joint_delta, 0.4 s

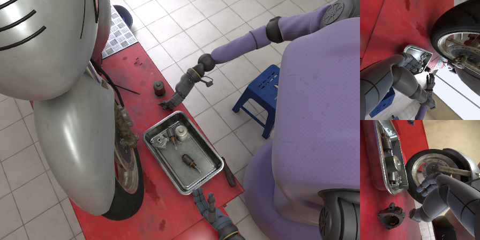R joints 52 38 -50 84 118 -20 -116, 673 -151 461, 66 28 -70, 7 90 42, 47, tips 16 9 105, 26 72 107, 7 72 107. L joints 21 68 -54 118 52 22 147, 473 206 537, 46 -80 40, -45 18 87, 81, tips 17 8 105, 26 -89 106, 7 -89 106. Torso joints 22. Camera 477 342 1386, 14 -40 -91, -97 -23 -5

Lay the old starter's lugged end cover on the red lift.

R565667379703459609671501t500500500i500501500m500501500 L499501502502502499499499t500501500i500500500m500500500
